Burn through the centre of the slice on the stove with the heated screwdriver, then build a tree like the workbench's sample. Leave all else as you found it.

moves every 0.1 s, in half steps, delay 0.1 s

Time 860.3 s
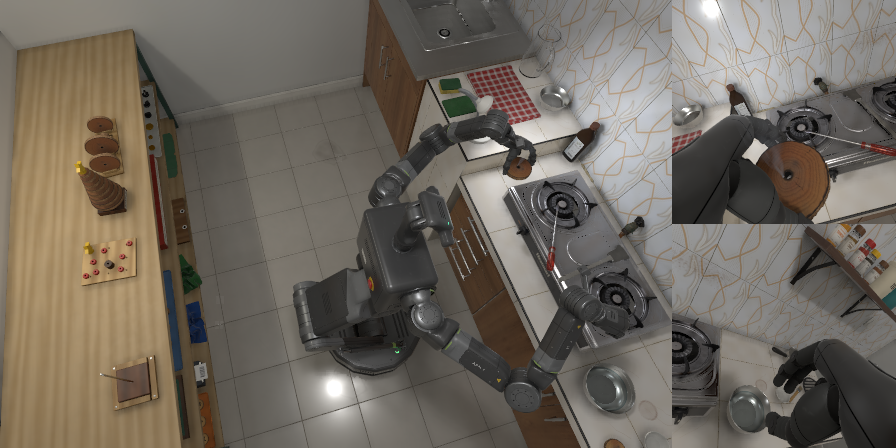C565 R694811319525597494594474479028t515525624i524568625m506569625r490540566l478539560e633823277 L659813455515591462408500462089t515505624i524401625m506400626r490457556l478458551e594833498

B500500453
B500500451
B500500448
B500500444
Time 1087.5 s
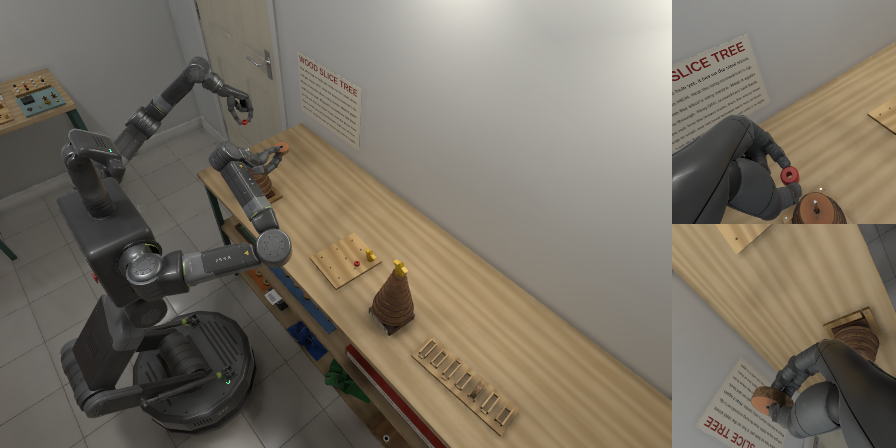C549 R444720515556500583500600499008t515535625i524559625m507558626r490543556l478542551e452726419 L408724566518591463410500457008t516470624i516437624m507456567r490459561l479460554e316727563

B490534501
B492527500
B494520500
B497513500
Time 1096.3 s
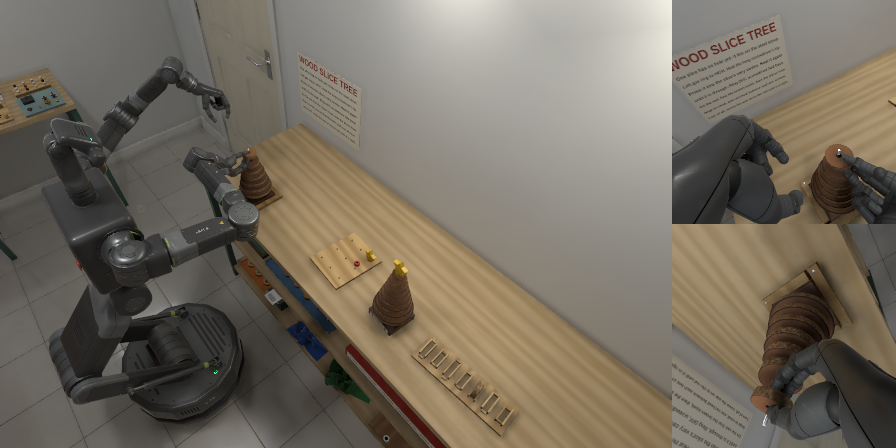C549 R409757551556502583500600498013t516533625i524561625m507560626r490543556l478542551e426742455 L389726571522592466416500446019t515477624i515429625m506457574r490460566l478461559e294729573

R492506485i500503500m500504500 L511490495
R490506483i500501500 L504494496500498500500
R490500483i500499500 L500498498
R490492481m500502500
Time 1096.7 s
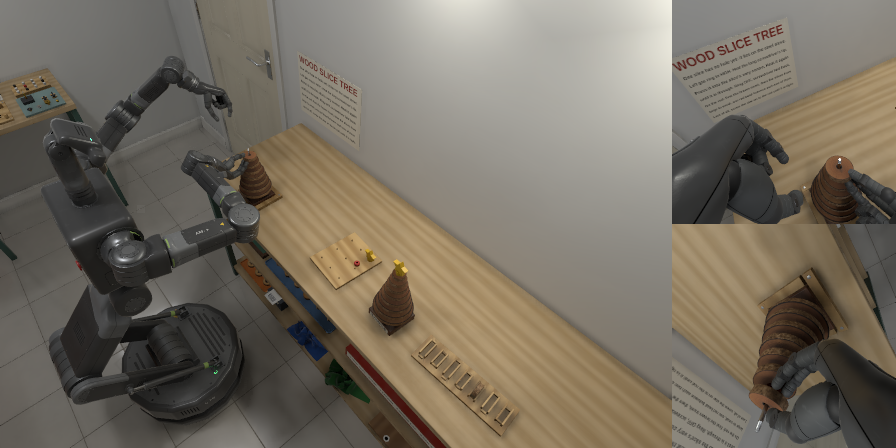C549 R407759548556502583499600498020t515529625i524563625m507564626r490543556l478542551e426743454 L391725571524591467418500442019t515477624i515429625m506457574r490460566l478461559e296728572

R487476476r500499501l500499501 L498498496
R483464474502502502500m500499500r500499502l500500503
R485452476503506508500t500501500r500498506l501498505
R490448479504510517500r500499504l501497504
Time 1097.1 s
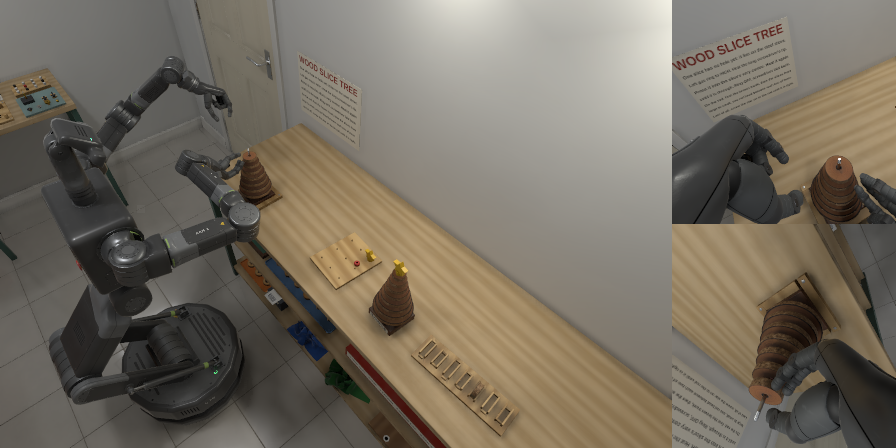C549 R404753544558503582497600499019t515529625i524563625m507564626r490542558l478541554e427740454 L391725571524591467418500442019t515477624i515429625m506457574r490460566l478461559e296728572

R507450477505516523500t500501499r500499507l501498504
R523454473509518527500m499500499r500499505l501499503
R549460463511520529500i499501500r500499503e524490467
R568462454510520531500r500500502l500500502e537482446
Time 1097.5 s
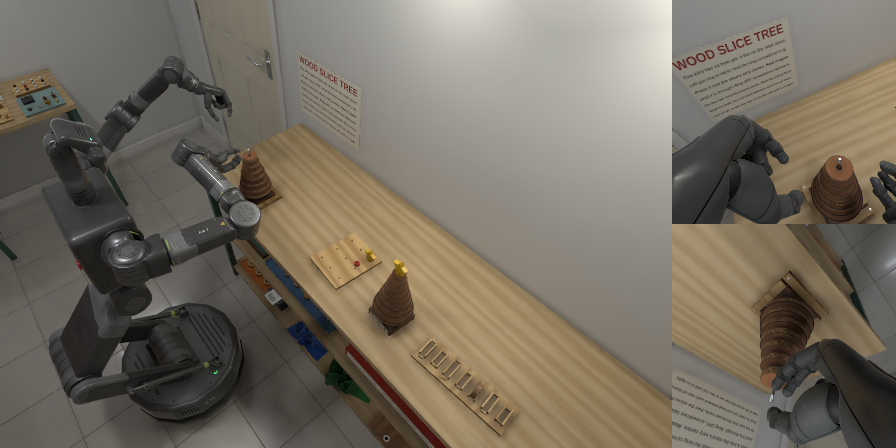C549 R407745539565509576481598504018t516530624i524563625m506564625r490540565l479539558e427738453 L391725571524591467418500442019t515477624i515429625m506457574r490460566l478461559e296728572

R579464449508520531500e538486438
R579464449508520531500
R580464451508520531500
R582464451510522531500
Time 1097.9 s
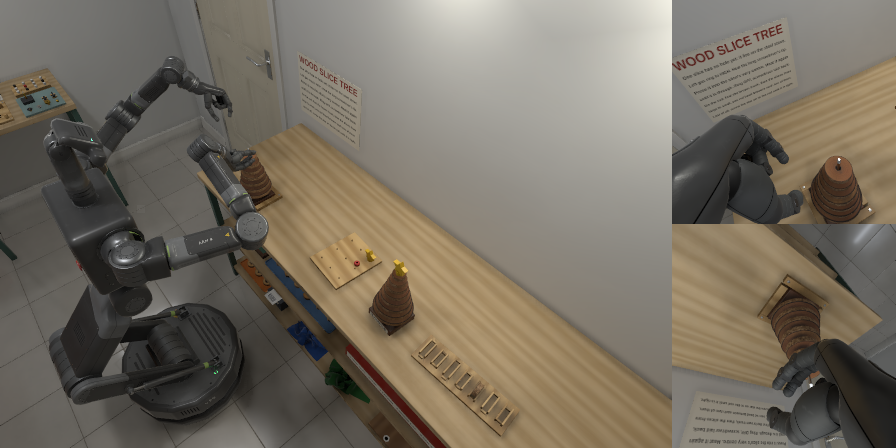C549 R423738529572520566460591515018t516530624i523564625m506564625r490541566l479539559e435736441 L391725571524591467418500442019t515477624i515429625m506457574r490460566l478461559e296728572

R583466449511522529500
R583466447511520529500
R583464449508520531500
R583464449508520531500
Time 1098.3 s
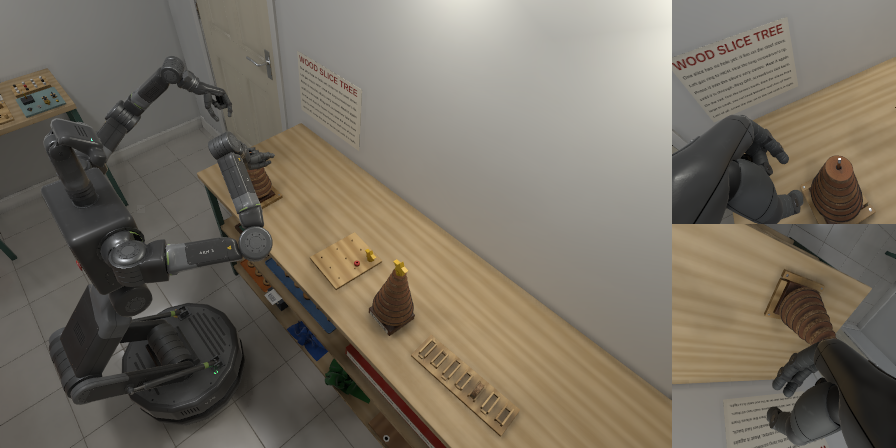C549 R443730517575535556443576530018t516530624i523564625m506564625r490541566l479539559e440736427 L391725571524591467418500442019t515477624i515429625m506457574r490460566l478461559e296728573

R583464449509520529500
R578466451509520529500
R567468458509518525500
R552474466508514519500
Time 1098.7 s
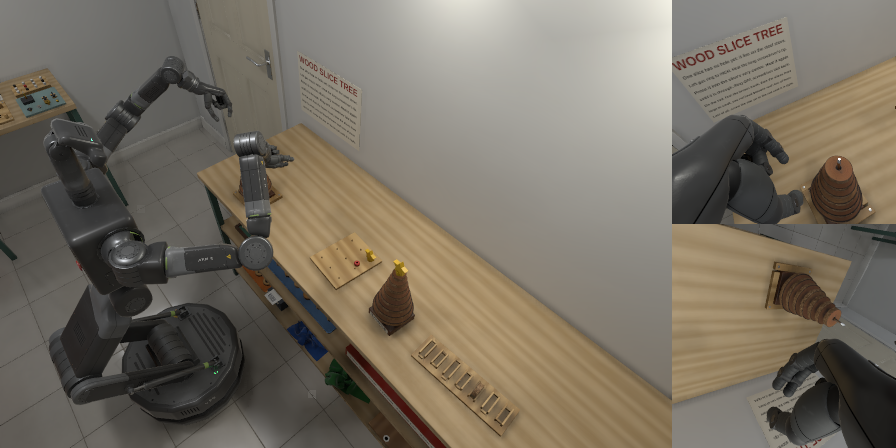C549 R460724507574548548433560543018t516530624i523564625m506564625r490541566l479539559e442734419 L391725571524591467418500442019t515477624i515429625m506457574r490460566l478461559e296728573

R529486479503508510500
R509494491
hold
hold
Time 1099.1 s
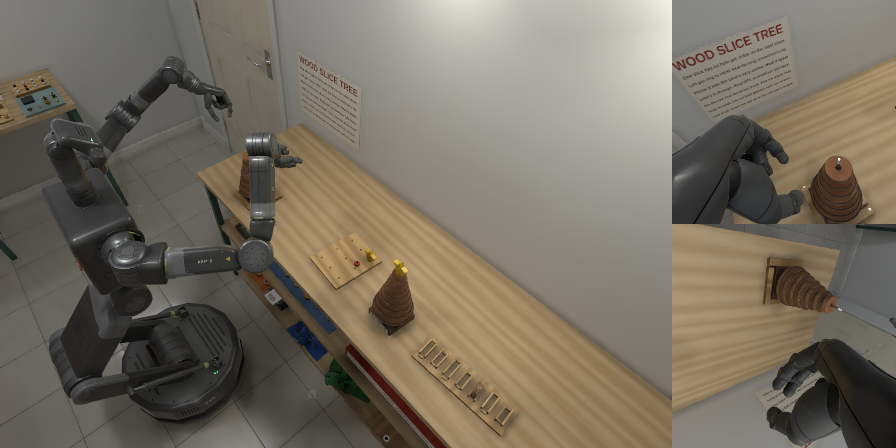C549 R464723504573551546432556546018t516530624i523564625m506564625r490541566l479539559e442734418 L391725571524591467418500442019t515477624i515429625m506457574r490460566l478461559e296728573

hold
hold
R498498500
hold
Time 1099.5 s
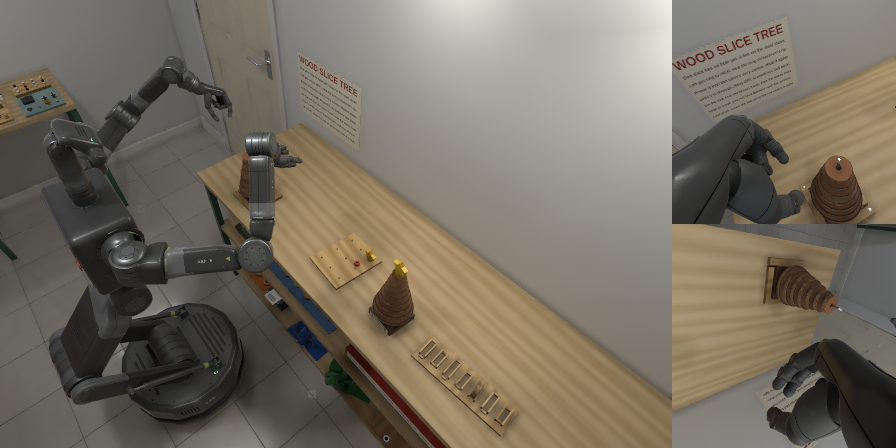C549 R464723504573550546432557546018t516530624i523564625m506564625r490541566l479539559e442734418 L391725571524591467418500442019t515477624i515429625m506457574r490460566l478461559e296728573

hold
hold
B500499500
B500495500
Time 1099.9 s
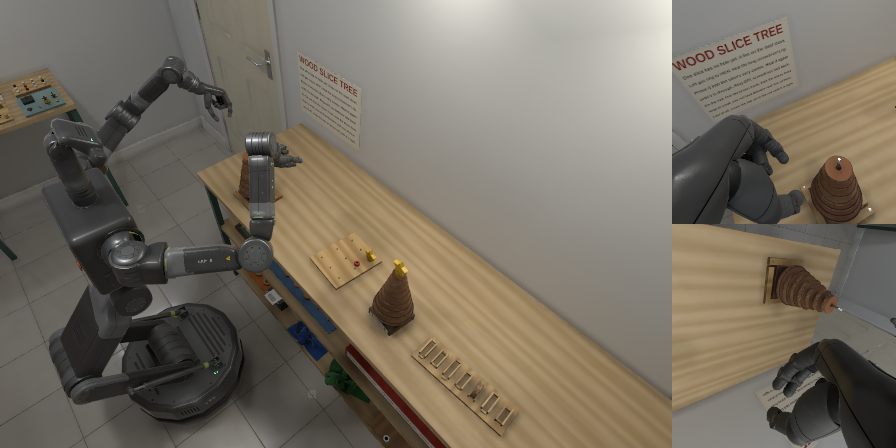C549 R464723504573550546432557546018t516530624i523564625m506564625r490541566l479539559e442734418 L391725571524591467418500442019t515477624i515429625m506457574r490460566l478461559e296728572

B500490500
B499484500
B499479500
B499474500
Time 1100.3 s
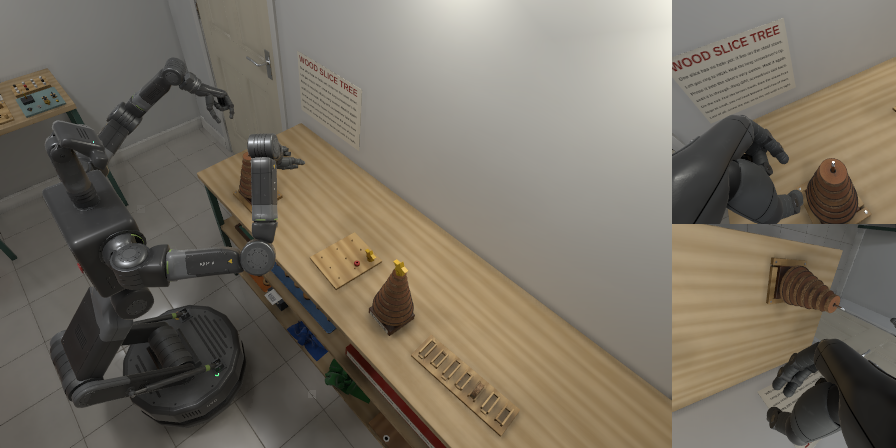C549 R467723500573550546432557546018t516530624i523564625m506564625r490541566l479539559e446734413 L395725566524591467418500442019t515477624i515429625m506457574r490460566l478461559e300728568

B499469500
B499465500
B499460501
B499455501
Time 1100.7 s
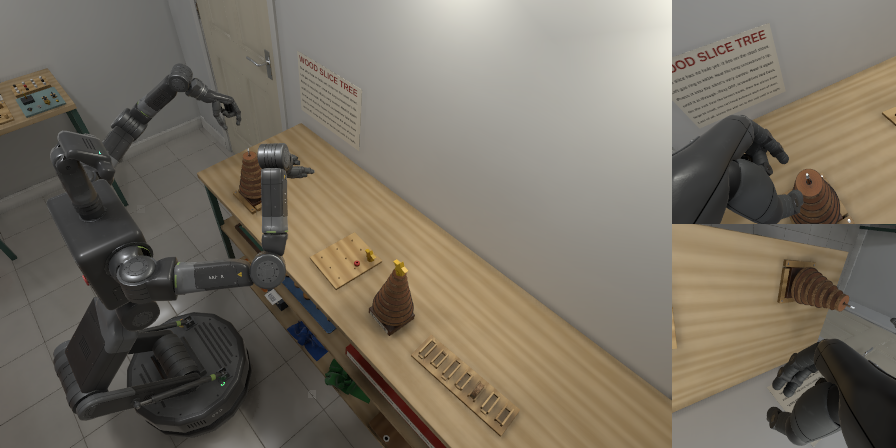C549 R476723489573550546432557546018t516530624i523564625m506564625r490541566l479539559e455734402 L404725555524591467418500442019t515477624i515429625m506457574r490460566l478461559e309728556

B498451500
B498447500
B498443500
B498441501
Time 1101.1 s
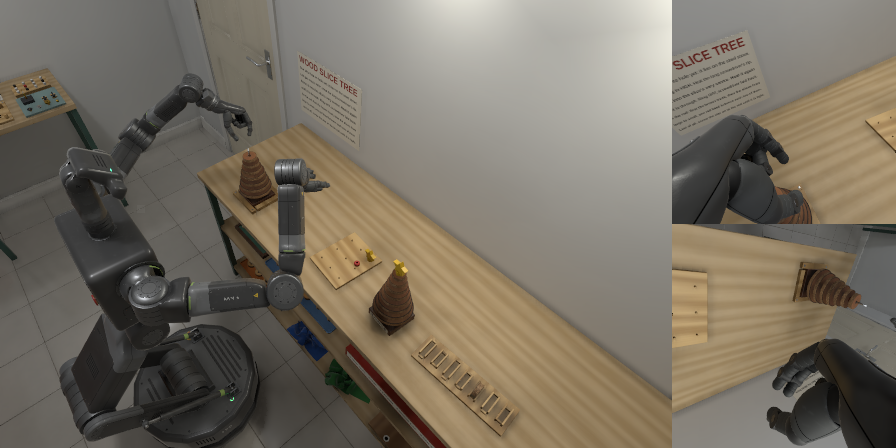C549 R490723471573550546432557546018t516530624i523564625m506564625r490541566l479539559e469734385 L418725537524591467418500442019t515477624i515429625m506457574r490460566l478461559e323728539

B498438500
B498435500
B498433500
B498431501
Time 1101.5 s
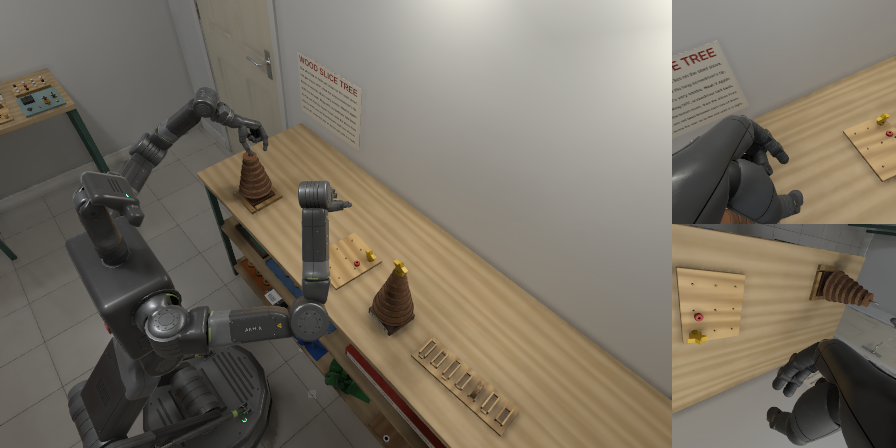C549 R507723450573550546432557546018t516530624i523564625m506564625r490541566l479539559e486734364 L435725516524591467418500442019t515477624i515429625m506457574r490460566l478461559e340728518

B498428501
B498427501
B498427500
B498426500
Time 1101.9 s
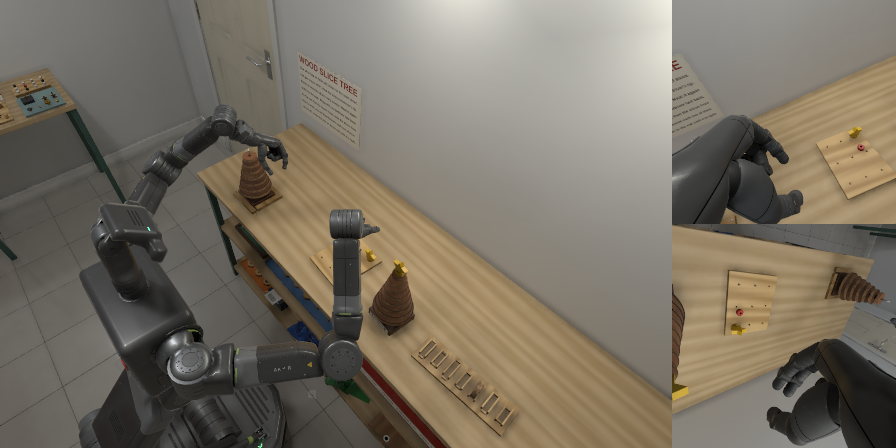C549 R524723429573550546432557546018t516530624i523564625m506564625r490541566l479539559e501734346 L452725495524591467419500442019t515477624i515429625m506457574r490460566l478461559e354728500

B497426500
B497427501
B498428501
B498428500
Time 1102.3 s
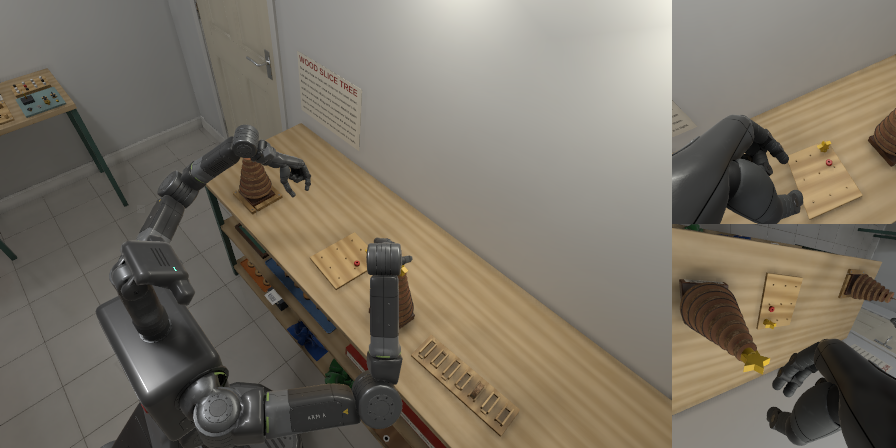C549 R544723405573550547431557546018t516530624i523564625m506564625r490541566l479539559e520734322 L471725471524591467419500442019t515477624i515429625m506457574r490460566l478461559e374728475

B498430500
B498431500
B498435501
B498436500
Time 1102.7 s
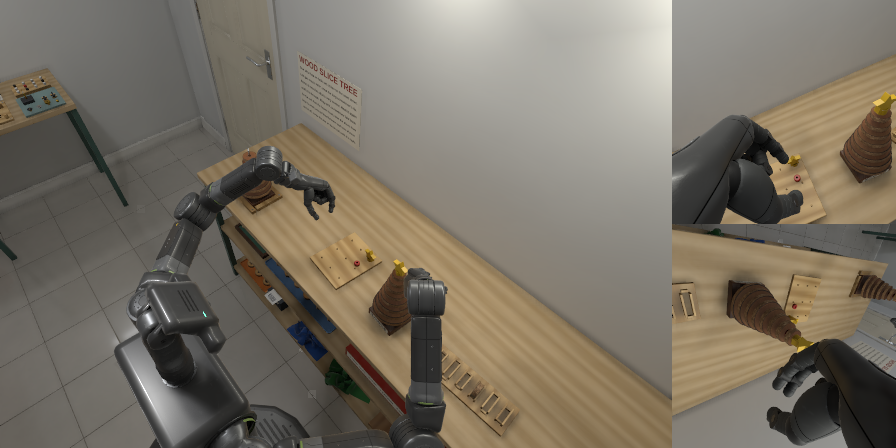C549 R563723382573550547431557546018t516530624i523564625m506564625r490541566l479539559e539734299 L490725448524591467419500442019t515477624i515429625m506457574r490460566l478461559e393728452

B498440500
B498443500
B498446501
B498450501
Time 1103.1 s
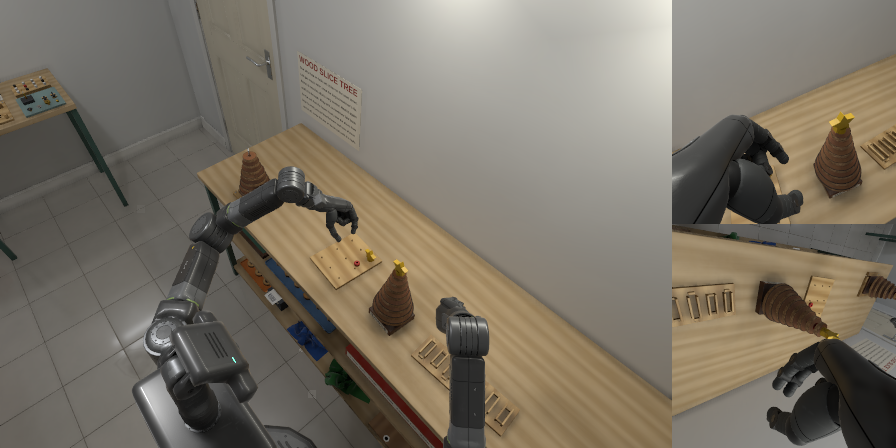C549 R579723362573550547431557546018t516530624i523564625m506564625r490541566l479539559e556734279 L506725428524591467419500442019t515477624i515429625m506457574r490460566l478461559e409728432

B498454500
B499459500
B499464500
B499468500
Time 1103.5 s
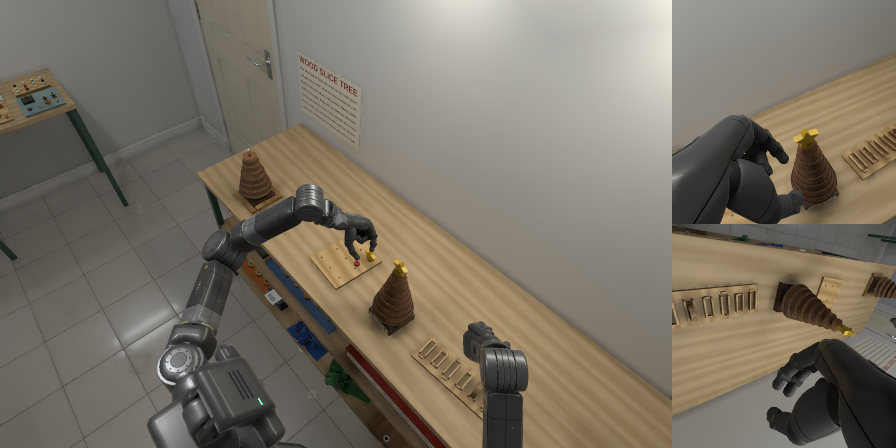C549 R591723348573550547431557546018t516530624i523564625m506564625r490541566l479539559e568734263 L518725413524591467419500442019t515477624i515429625m506457574r490460566l478461559e421728416

B499473500
B500478501
B500484500
B499488500
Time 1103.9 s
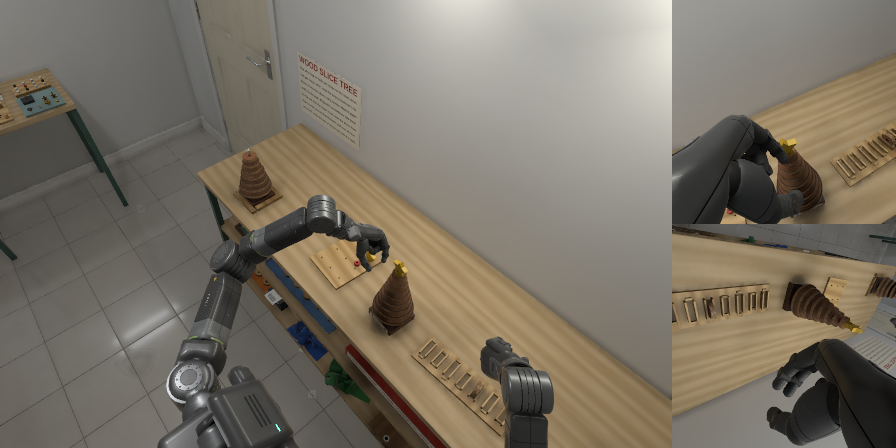C549 R598723339573550547431557546018t516530624i523564625m506564625r490541566l479539559e576734254 L525725405524591467419500442019t515477624i515429625m506457574r490460566l478461559e429728407

B499494500
hold
hold
hold
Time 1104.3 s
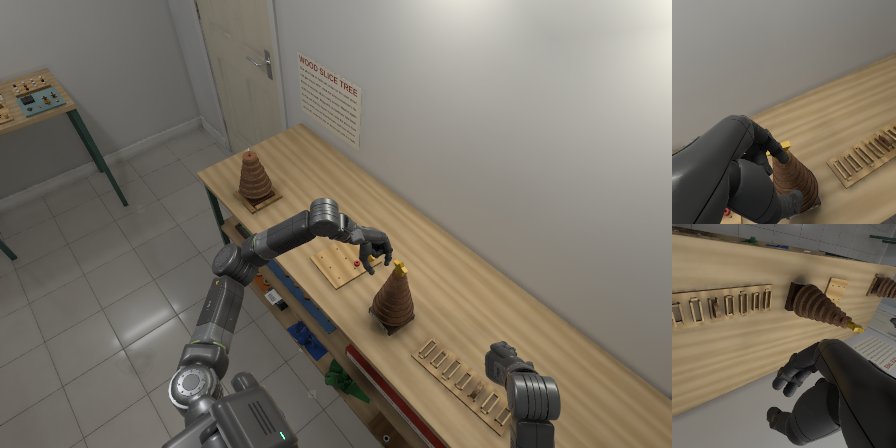C549 R599723338573550547431557545018t516530624i523564625m506564625r490541566l479539559e578734252 L526725403524591467419500442019t515477624i515429625m506457574r490460566l478461559e431728405

hold
hold
hold
R498498498
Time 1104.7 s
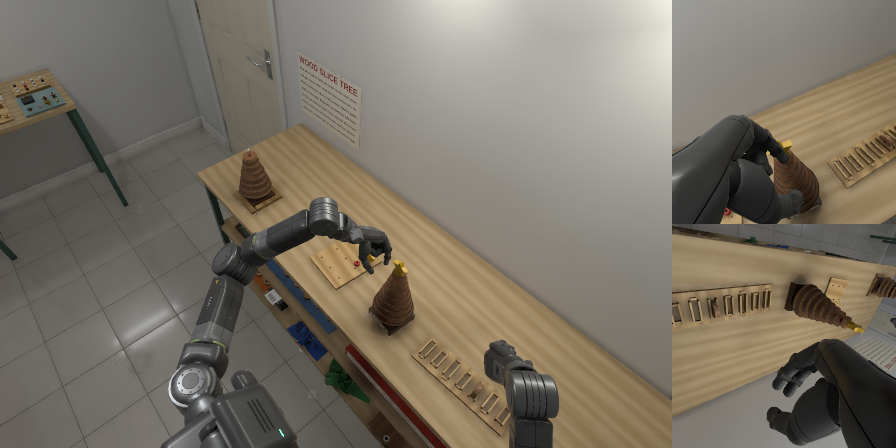C549 R599723338573550547431557545018t516530624i523564625m506564625r490541566l479539559e578734252 L526725404524591467419500442019t515477624i515429625m506457574r490460566l478461559e431728405

hold
hold
B501502500
B503509500
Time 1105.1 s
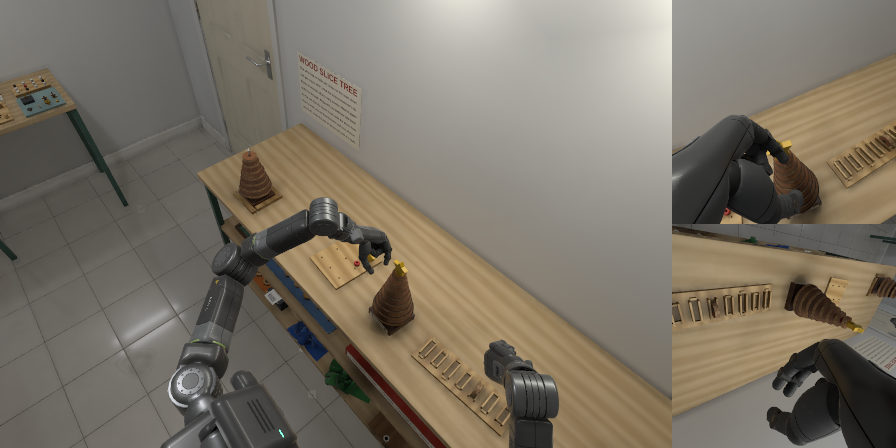C549 R599723338573550547431557545018t516530624i523564625m506564625r490541566l479539559e578734252 L526725404524591467419500442019t515477624i515429625m506457574r490460566l478461559e431728405

B507518500
B511528499
B515537499
B519546499
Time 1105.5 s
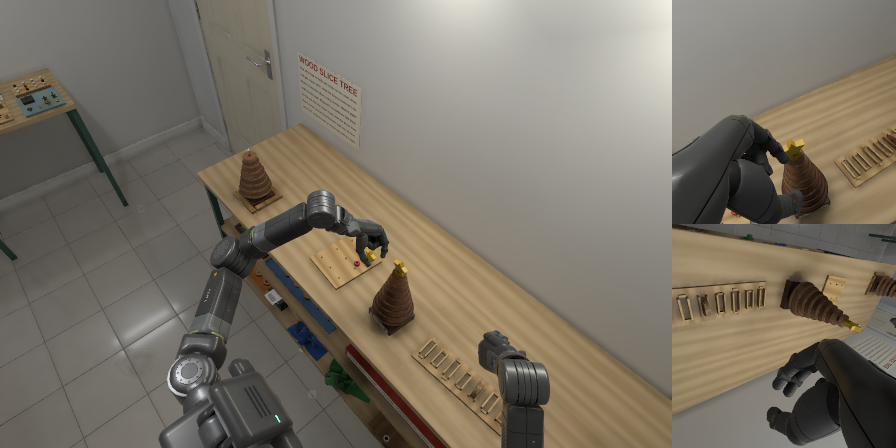C549 R596723346573550547431556546018t516530624i523564625m506564625r490541566l479539559e575734259 L523725412524592467419500442019t515477624i515429625m506457574r490460566l478461559e428728411

B521552500
B523558500
B524562499
R496496498 B525564499
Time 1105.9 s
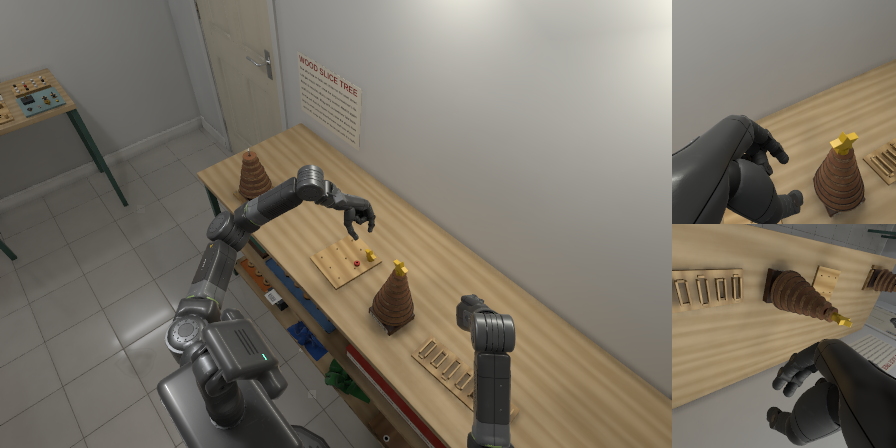C549 R587723373573550547431557546018t516530624i523564625m506564625r490541566l479539559e565734287 L514725439524591467419500442019t515477624i515429625m506457574r490460566l478461559e419728440

B526565499
B526564499
B525561499
B524559499
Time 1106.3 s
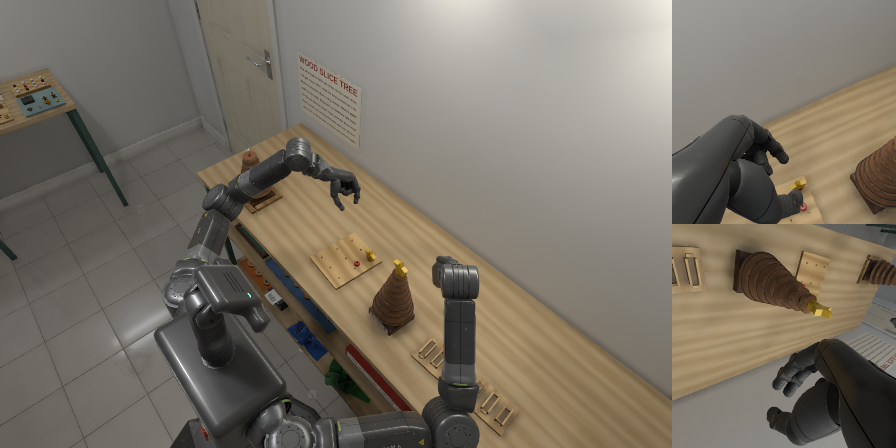C549 R578723397573550546432557546018t516530624i523564625m506564625r490541566l479539559e558734307 L505725463524591467418500442019t515477624i515429625m506457574r490460566l478461559e412728461

B521554499
B519547499
B515539500
B512531500
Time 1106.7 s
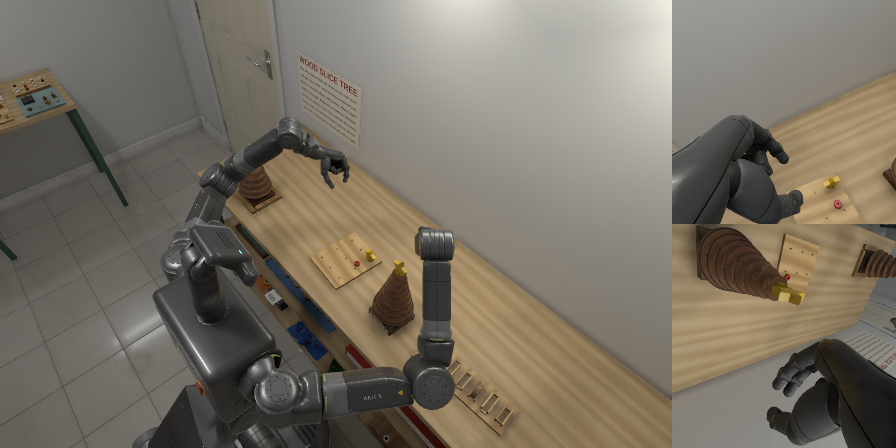C549 R570723422573550546432557546018t516530624i523564625m506564625r490541566l479539559e548734334 L497725488524591467418500442019t515477624i515429625m506457574r490460566l478461559e402728489

B508521500
B505511500
hold
hold
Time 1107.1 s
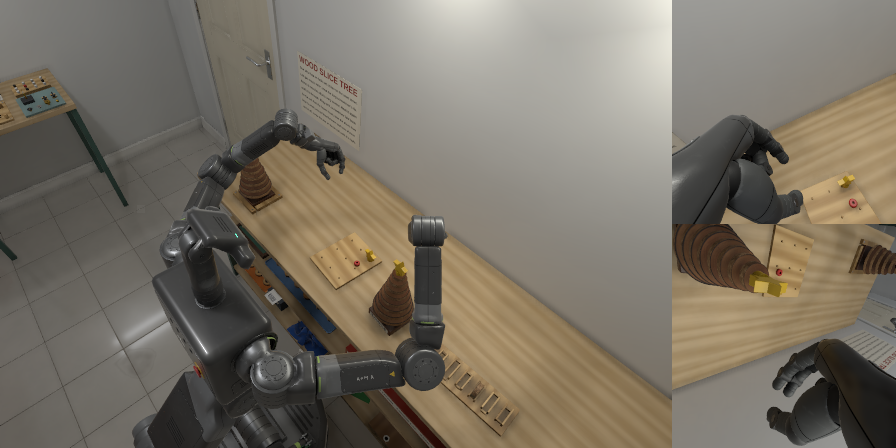C549 R568723427573550546432557546018t516530624i523564625m506564625r490541566l479539559e546734340 L495725494524591467418500442019t515477624i515429625m506457574r490460566l478461559e401728495

hold
hold
hold
hold
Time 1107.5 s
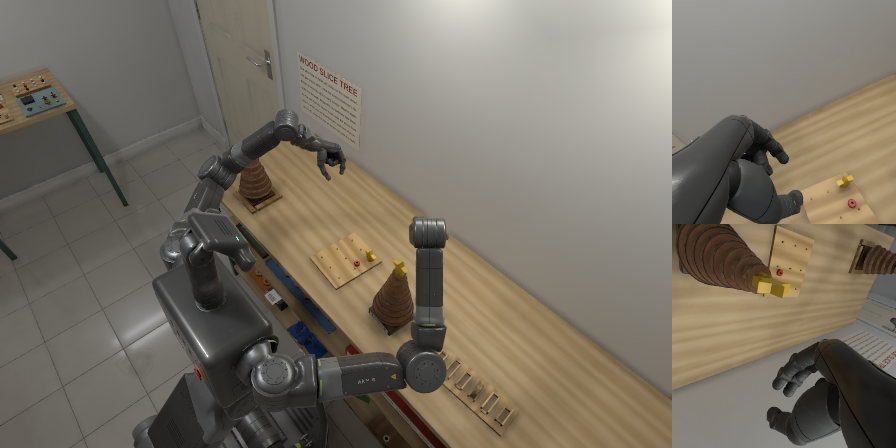C549 R568723427573550546432557546018t516530624i523564625m506564625r490541566l479539559e546734341 L495725493524591467418500442019t515477624i515429625m506457574r490460566l478461559e400728495

hold
hold
hold
R505510476502502504500t499495500i500505500m500505500
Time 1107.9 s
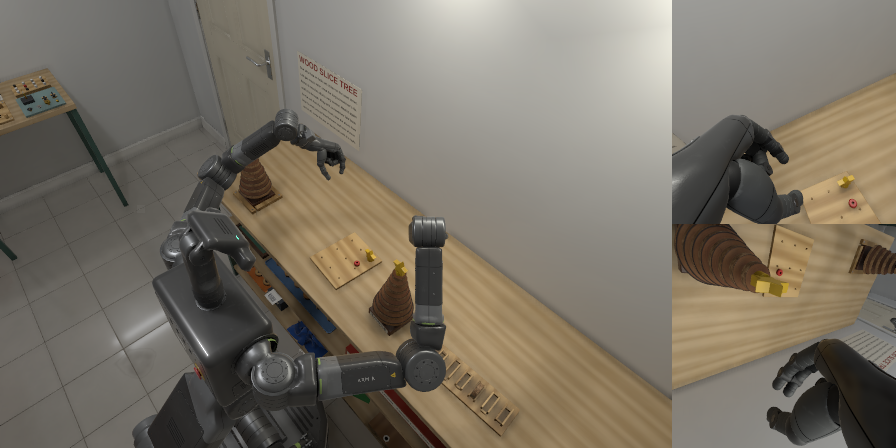C549 R568723427573550546432557546018t516530624i523564625m506564625r490541566l479539559e546734341 L496725493524591467418500442019t515477624i515429625m506457574r490460566l478461559e400728495

R513524455505504509500
R522534434507506513500
R523540422506506515500
R526544414508506515500
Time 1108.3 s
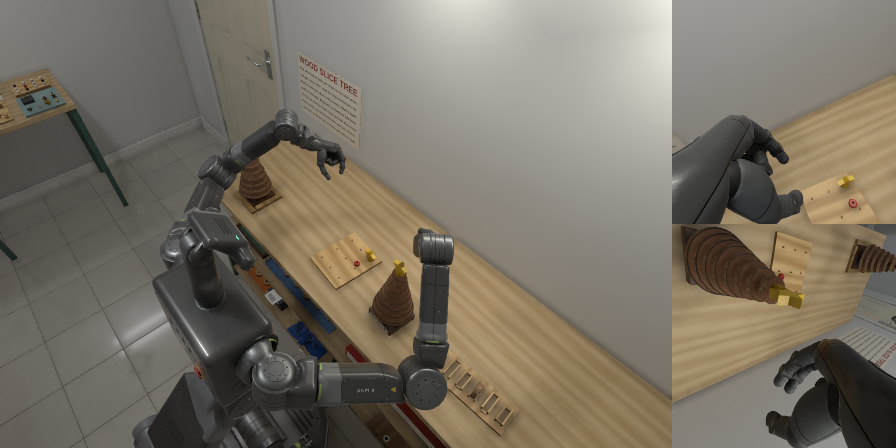C549 R571728417571554546430550550028t515526624i523568625m506569625r490541566l479539559e547738333 L495725493524591467418500442019t515477624i515429625m506457574r490460566l478461559e400728495

R526548412508506515500 L500502502
R529550411508508517500 L502518516500496500500
R527548411508508517500 L504536535500494500500
R527548411508508517500 L506554553500492500500
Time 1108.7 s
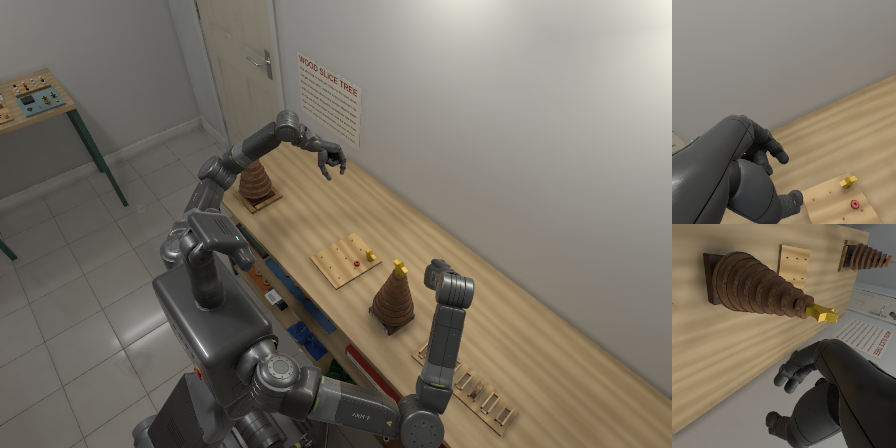C549 R577739399567559546427539556028t515525624i523569625m506569625r490541566l479539559e544746313 L496728495524591467419500441019t515477624i515429625m506457574r490460566l478461559e400729495

R527548411508506517500 L509564561500490500500
R529550411508506517500 L510572570500488500500
R528548413508508517500 L510574572500488500500
R526548412508508517500 L510578572502488500500
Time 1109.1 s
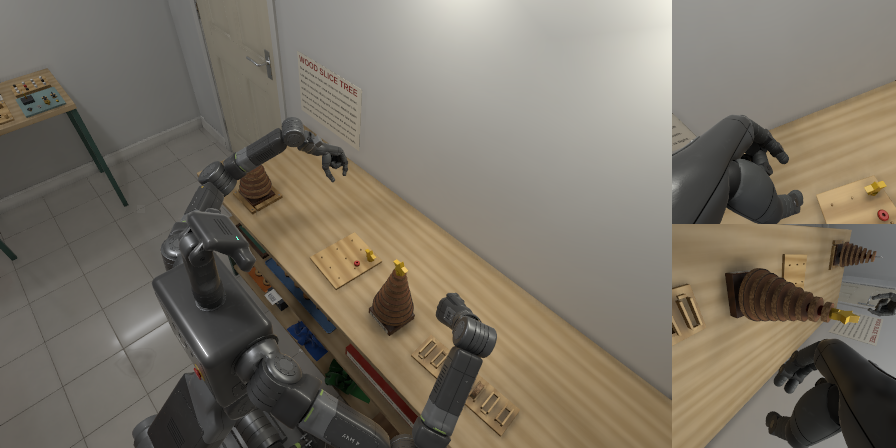C549 R583750380561564547426526562028t515525624i523569625m506569625r490541566l479539559e537750293 L499742509526591469424500435019t515477624i515429625m506457574r490460566l478461559e399735495

R527548411508508517500 L510578572502488500500
R527550411508508517500 L511578574500486498500
R526550412508506517500e464474447 L512576572500486498500
R524552416506506517500e470482460 L510576570500488500500
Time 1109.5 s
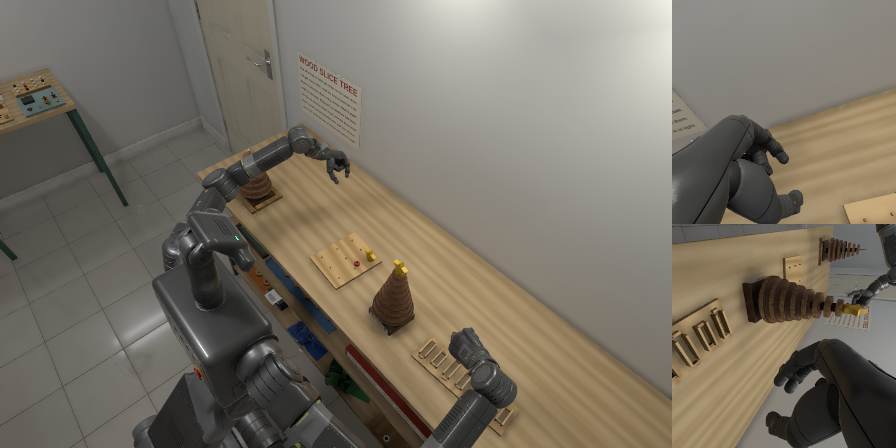C549 R589762359554569548427510568028t515525624i523569625m506569625r490541566l479539559e526746275 L502761526529591471431500428019t515477624i515429625m506457574r490460566l478461559e402743494

R523552424506506515500 L508576565502490500500
R517560440505506513500 L506578555502490500500e521520494
R511564455503504508500 L505578541502492498500e517520494
R505570472 L503578525
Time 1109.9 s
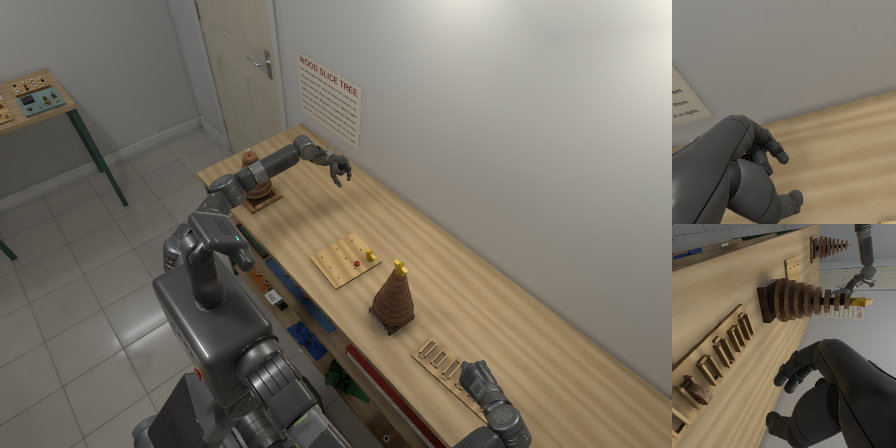C549 R593773347550571549429501571028t515525624i523569625m506569625r490541566l479539559e523747272 L504775537531591474435500424019t515477624i515429625m506457574r490460566l478461559e406746492

R502572486500502502500 L501580512500498500500
R498572496 L497576506500498500500
R496568500 L498570502
R496560500e495522505 L496562500
